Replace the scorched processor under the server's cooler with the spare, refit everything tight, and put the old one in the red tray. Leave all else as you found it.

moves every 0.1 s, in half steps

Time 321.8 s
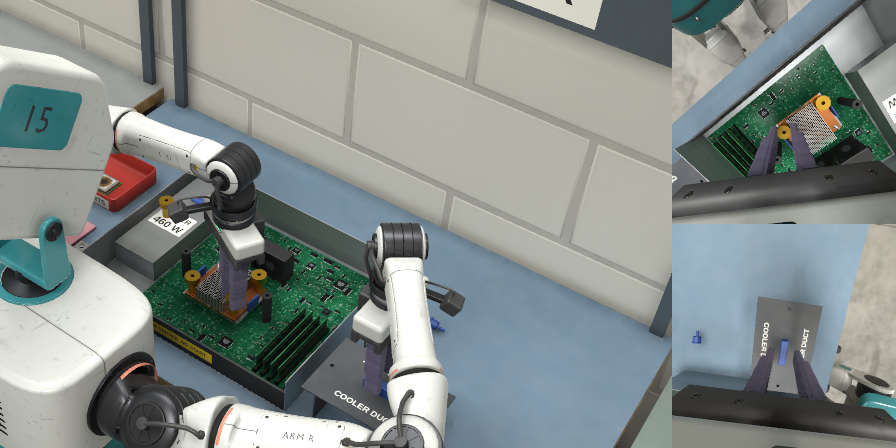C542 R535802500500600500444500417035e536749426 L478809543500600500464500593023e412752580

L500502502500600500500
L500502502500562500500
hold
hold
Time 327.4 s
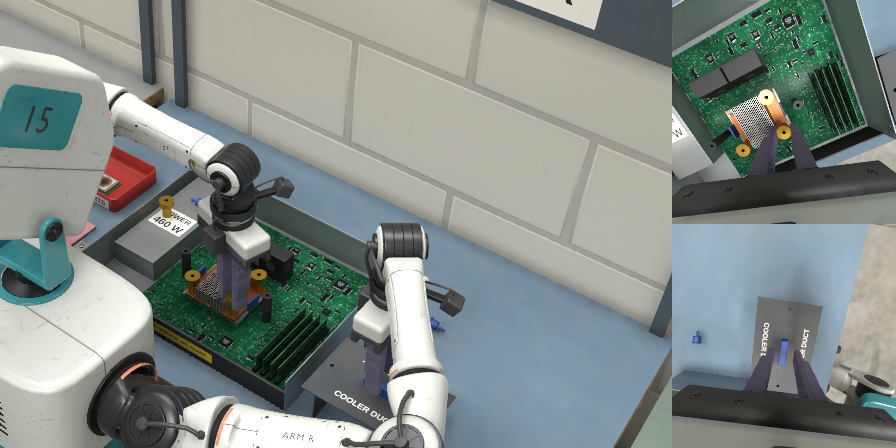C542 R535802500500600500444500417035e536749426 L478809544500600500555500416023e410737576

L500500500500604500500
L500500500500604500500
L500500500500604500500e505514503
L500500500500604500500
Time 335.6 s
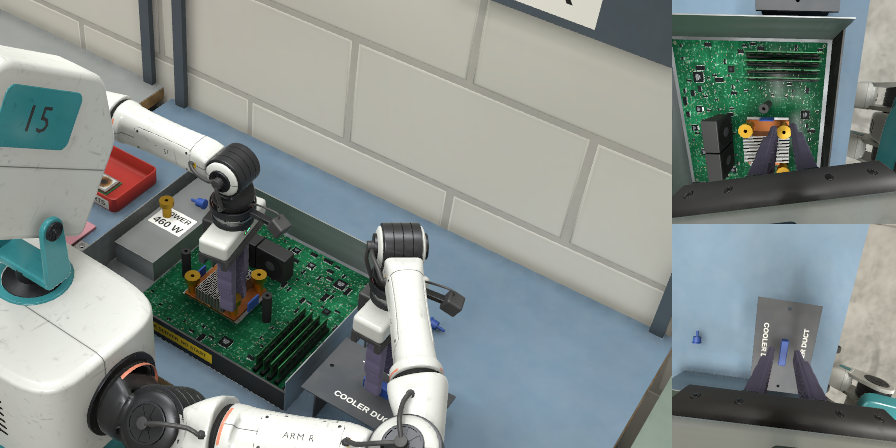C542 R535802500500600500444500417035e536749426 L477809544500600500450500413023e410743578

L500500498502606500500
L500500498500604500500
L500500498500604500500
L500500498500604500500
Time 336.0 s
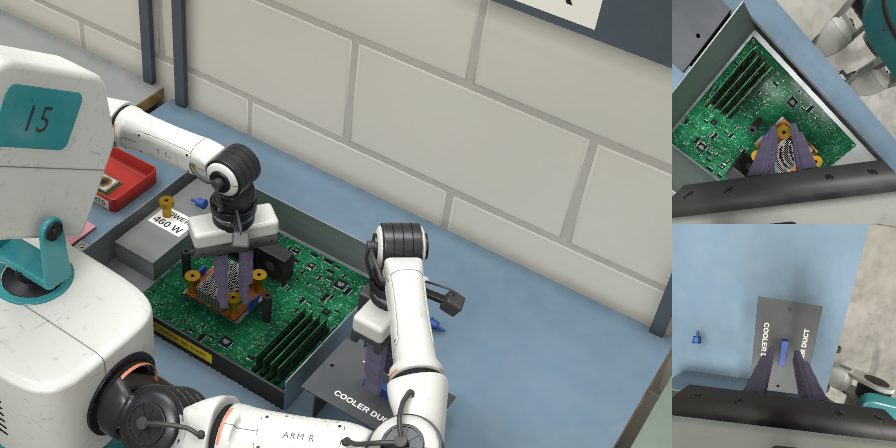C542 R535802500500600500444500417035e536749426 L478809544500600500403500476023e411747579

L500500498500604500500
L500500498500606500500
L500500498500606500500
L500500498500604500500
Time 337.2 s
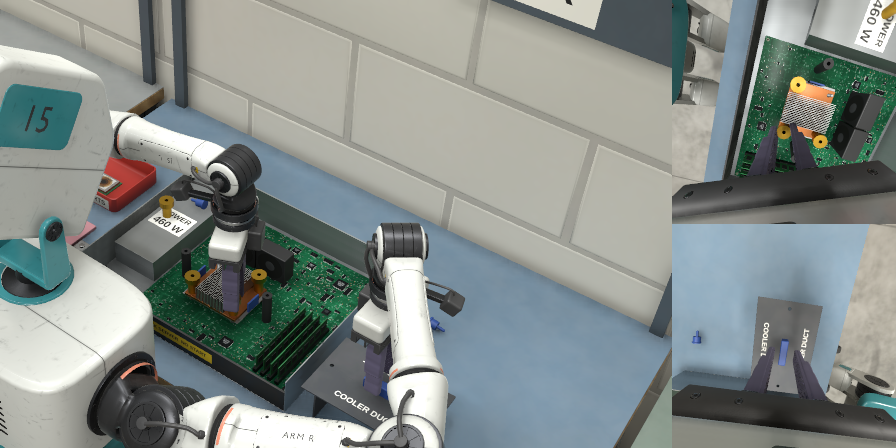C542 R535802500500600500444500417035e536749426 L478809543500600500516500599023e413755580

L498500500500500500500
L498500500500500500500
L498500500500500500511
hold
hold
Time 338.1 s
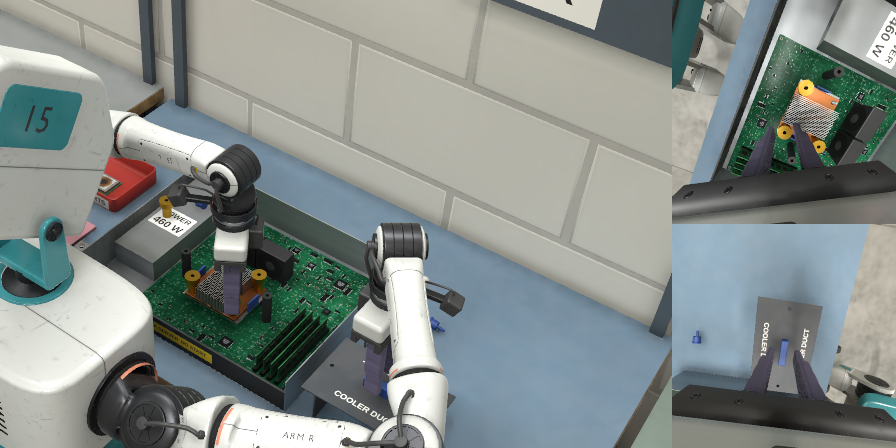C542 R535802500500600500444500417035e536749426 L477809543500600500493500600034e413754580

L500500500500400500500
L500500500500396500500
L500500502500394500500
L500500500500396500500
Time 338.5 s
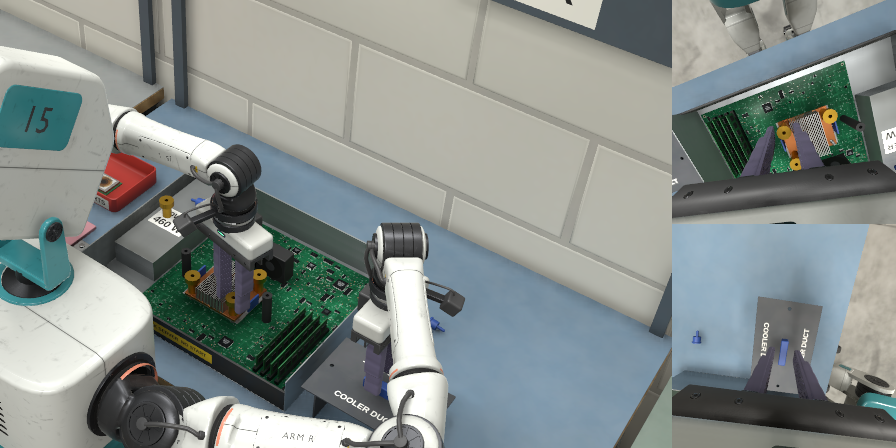C542 R535802500500600500444500417035e536749426 L477809543500600500423500564034e412751579

L500500500500396500500
L500500500500396500500
L500500500498396500500
L500500500498396500500
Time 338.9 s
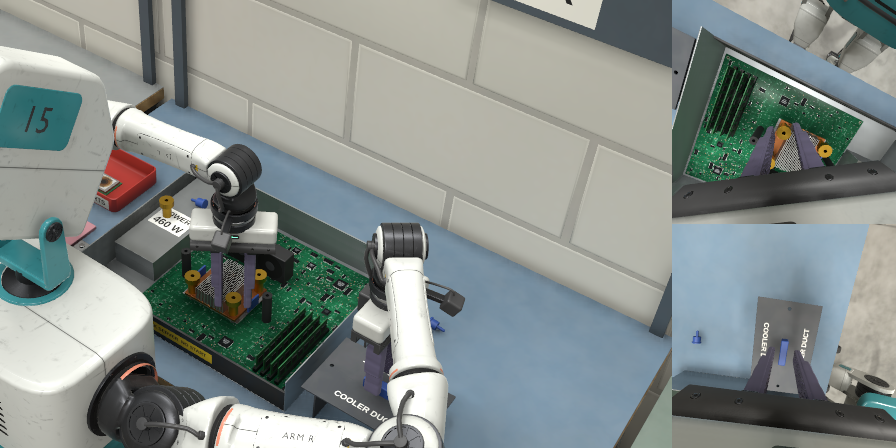C542 R535802500500600500444500417035e536749426 L477809543500600499401500490034e412749579

L500500500500396500500
L500498500502396500500
L500500500500396500500e495474495
L500500500500396498500
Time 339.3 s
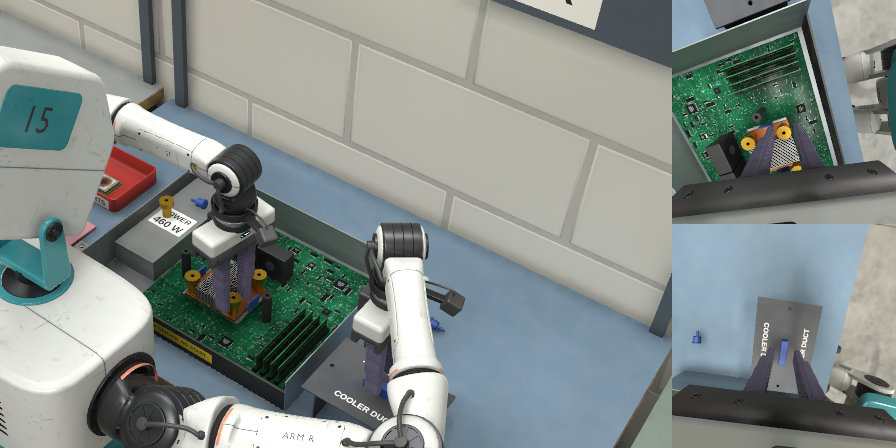C542 R535802500500600500444500417035e536749426 L478809544500600500438500421034e411745578

L500500500500396498500
L500500500500396500500
L500500500500394500500
L500498500500396500500
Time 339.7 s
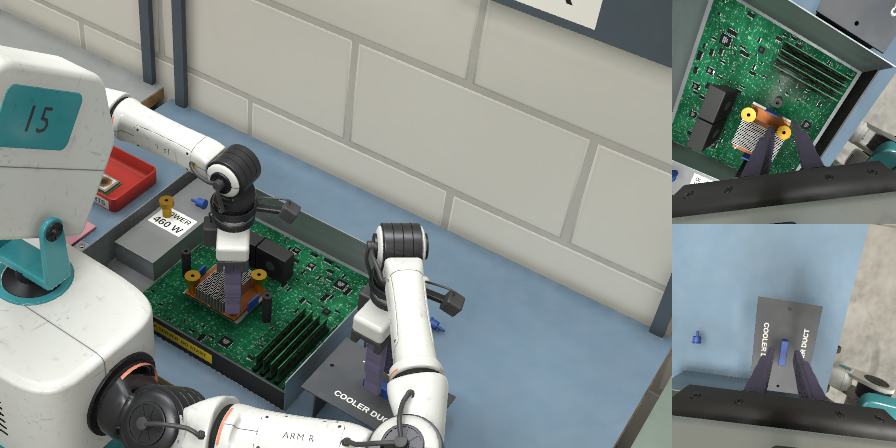C542 R535802500500600500444500417035e536749426 L477809543500600500514500401034e410740577

L500500500500396500500
L500500500500396500500
L500500500500396500500
L500500498500396498500
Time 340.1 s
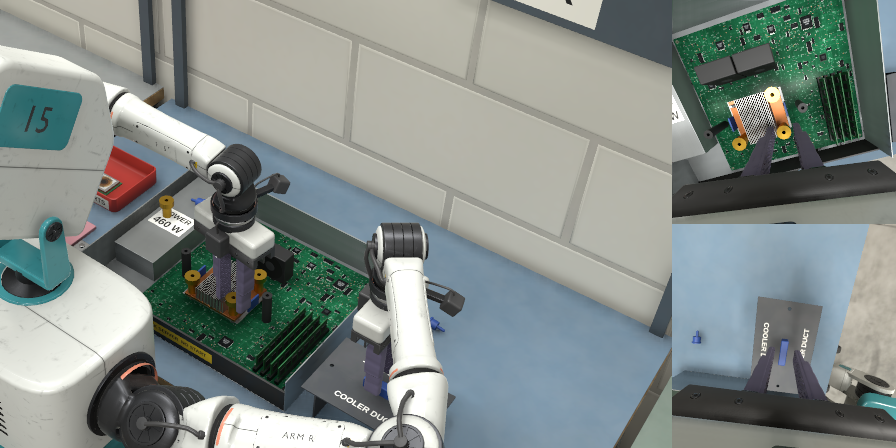C542 R535802500500600500444500417035e536749426 L478809543500600500581500442034e410736575

L500500500500396500500
L500500500500396500500
L500500500500396500500
L498500500500396500500
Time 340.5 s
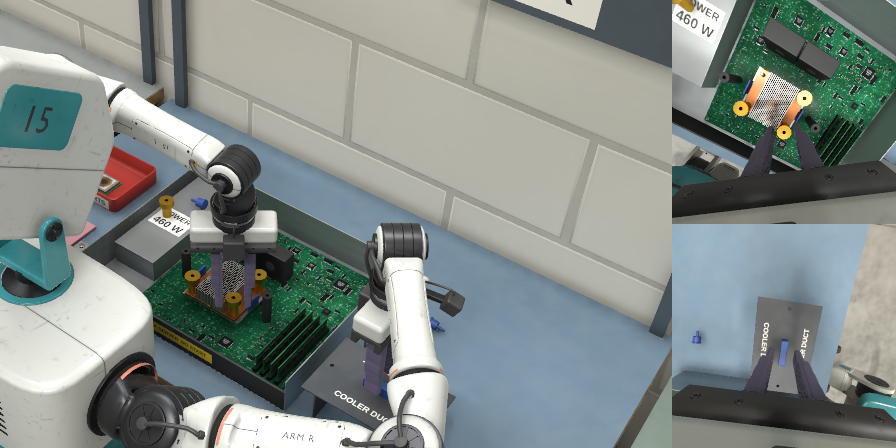C542 R535802500500600500444500417035e536749426 L477809543500600500598500518034e409731573

L500500500500396500500
L500500500500404500500
L500500500500440500500
L500500500500480500500
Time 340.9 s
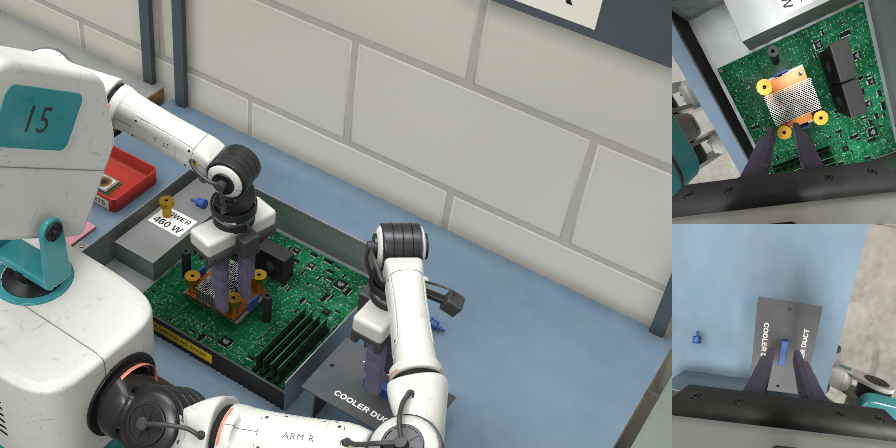C542 R535802500500600500444500417035e536749426 L477809543500600500573500568034e409727570

hold
hold
L500500500500500500466
hold
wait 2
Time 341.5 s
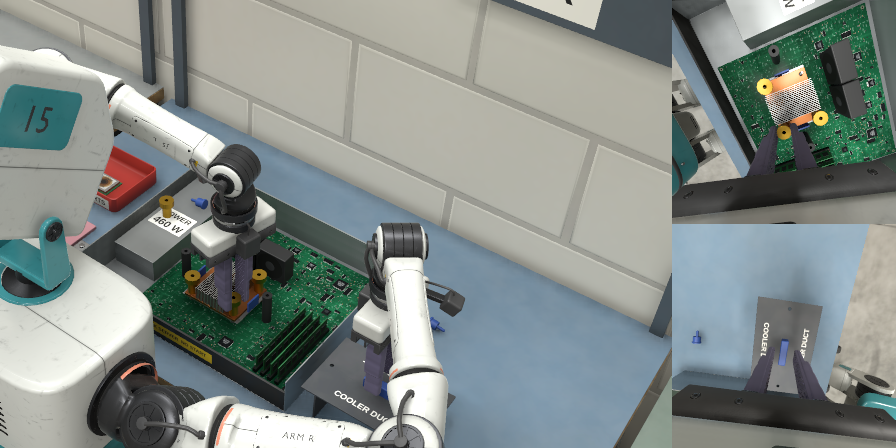C542 R535802500500600500444500417035e536749426 L478809544500600500573500568023e409726569

hold
hold
L500500500500524500500
L500500500500568500500
L500500500500596500500
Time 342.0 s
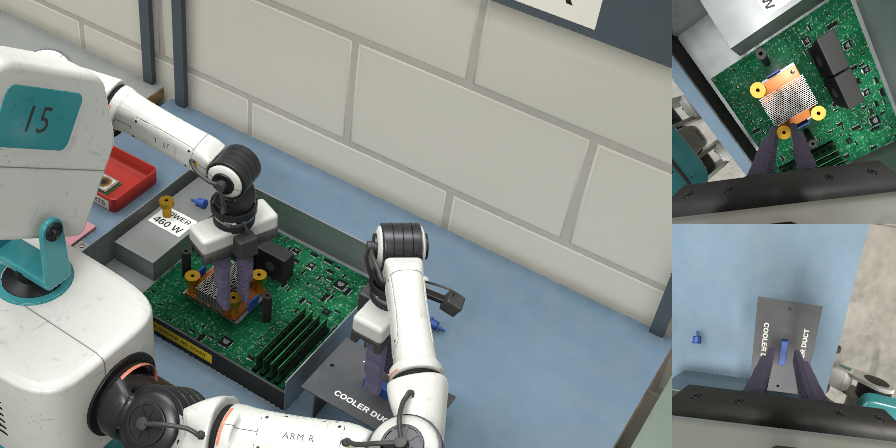C542 R535802500500600500444500417035e536749426 L478809544500600500588500548023e409728571

L500500500500602500500e501518513
L500500500500604500500
L500500500500604500500
L500500500500604500500
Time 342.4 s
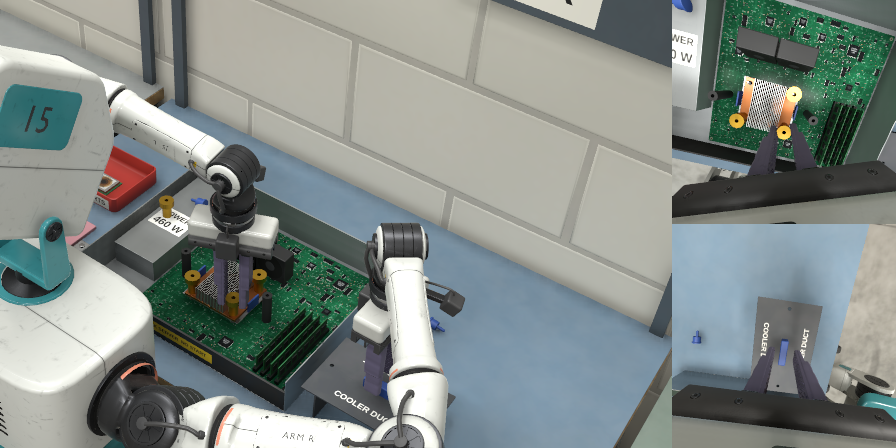C542 R535802500500600500444500417035e536749426 L478809544500600500596500471023e409733574

L500500500500606500500
L500500500500606502500
L500500500500604502500
L500500498500604500500
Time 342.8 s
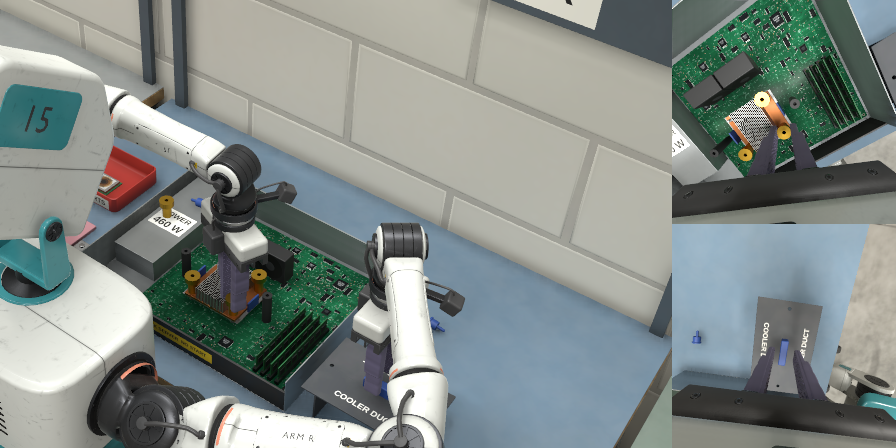C542 R535802500500600500444500417035e536749426 L478810544500600500545500411023e410739576

L500500498500604500500
L500500498500604500500
L500500498500604500500
L500500498500606500500
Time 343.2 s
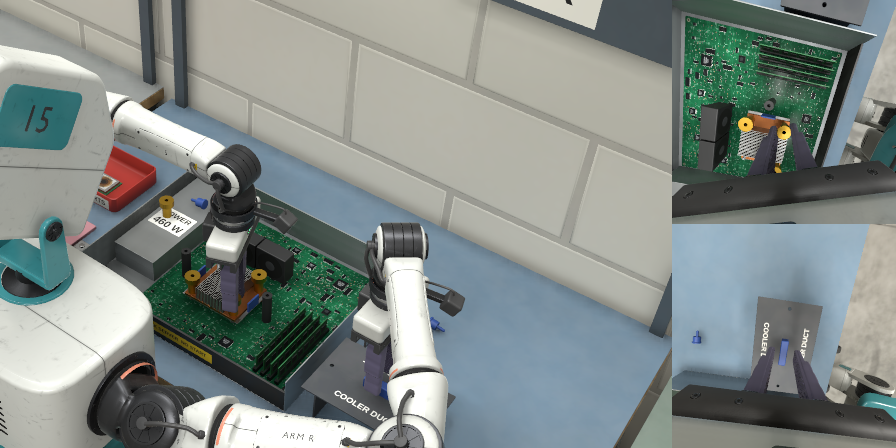C542 R535802500500600500444500417035e536749426 L478810544500600500468500405023e411744578

L500500498500606500500
L500500498500604500500
L500500498500604500500
L500500498500604500500
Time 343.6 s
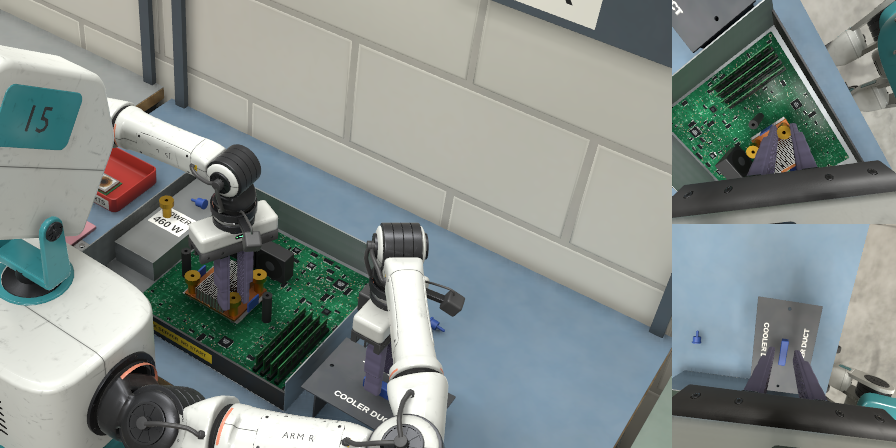C542 R535802500500600500444500417035e536749426 L478810544500600500409500458023e412748579

L500500498500604500500e502508500
L500500498500606500500
L500500498500606500500
L500500498500604500500
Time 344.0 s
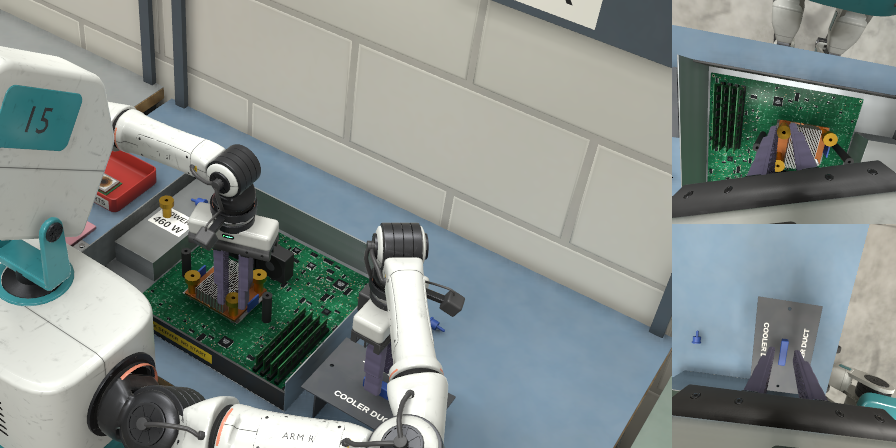C542 R535802500500600500444500417035e536749426 L478810544500600500407500536023e412750579

L500500498500604500500
L500500498500606500500
L500500498500606500500
L500500500500604500500
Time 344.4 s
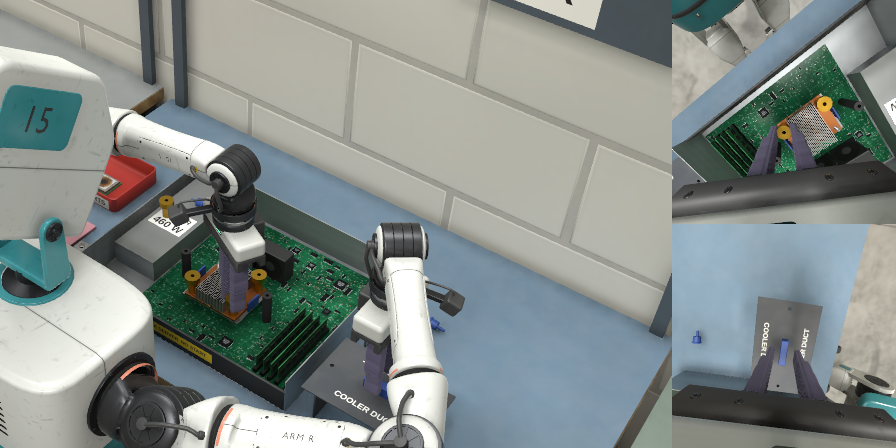C542 R535802500500600500444500417035e535749427 L478810543500600500462500592023e412753580

L500500500502604500500
L500500500502580500500
L500500500500538500500
hold
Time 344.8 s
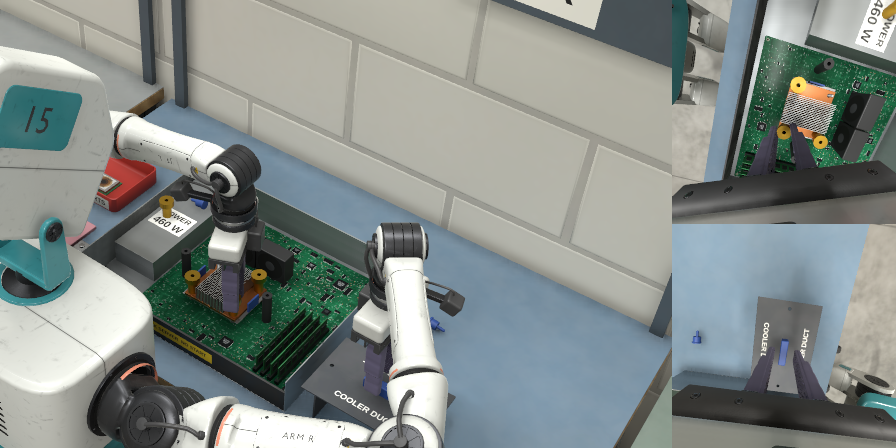C542 R535802500500600500444500417035e535749427 L478810543500600500517500598023e413755580

hold
L500500500500500500511
hold
hold
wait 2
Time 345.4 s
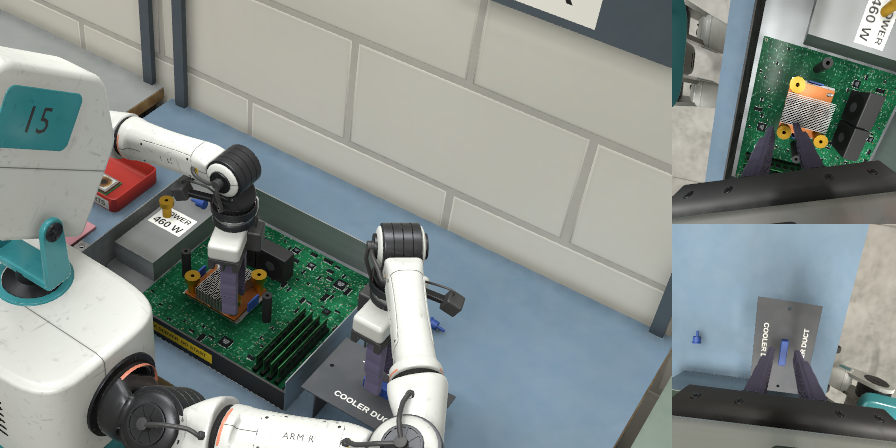C542 R535802500500600500444500417035e536749426 L478810543500600500518500598034e413755580

hold
L500500500500492500500
L500500500500456500500
L500500500500418500500
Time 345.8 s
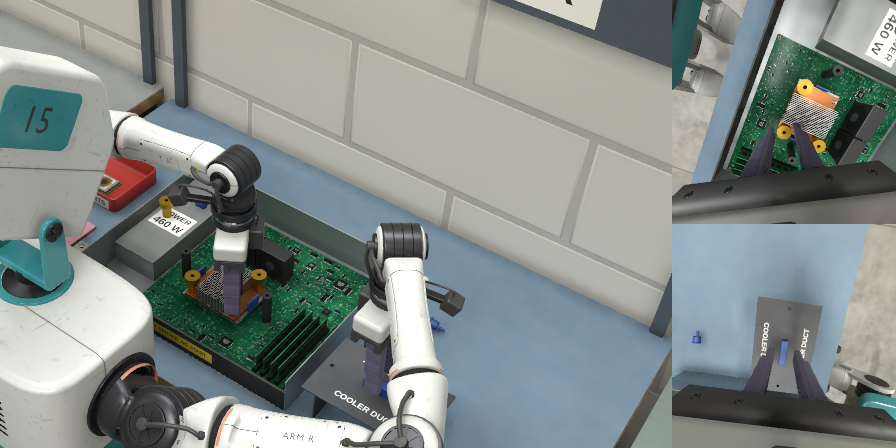C542 R535802500500600500444500417035e536749426 L478810543500600500494500600034e413755580

L500500500500402500500
L500500500500398500500
L500498500500398500500e499482498
L500498500500398500500
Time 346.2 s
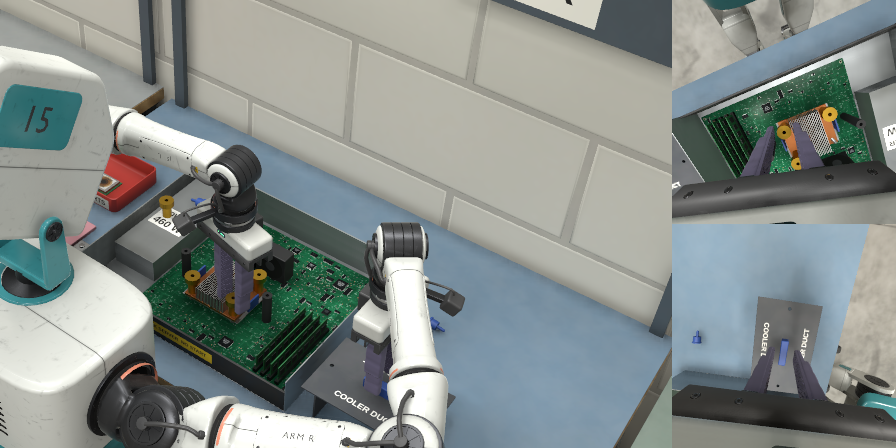C542 R535802500500600500444500417035e536749426 L478809544500600500426500567034e413752579

L500500500500398500500
L500502500498398500500
L500500500498398500500
L500498500500398500500
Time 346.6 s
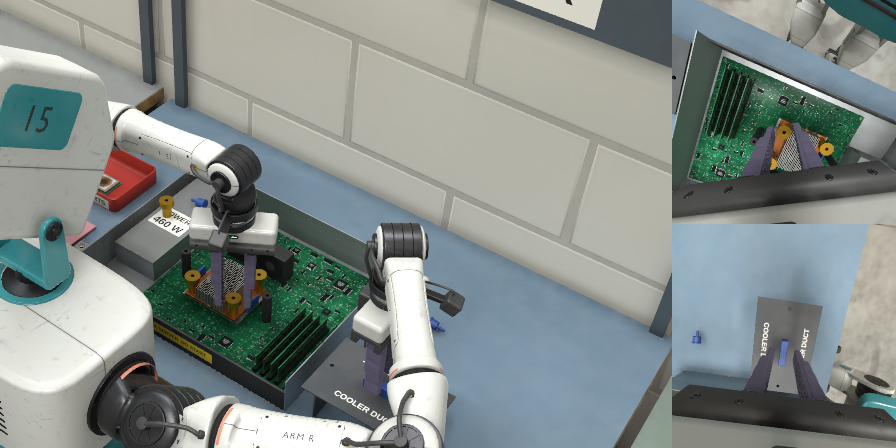C542 R535802500500600500444500417035e536749426 L478810544500600500400500495034e412749579

L500500500500398500500
L500500500500398500500
L500500500500398500500e495478497
L500500498500400500500
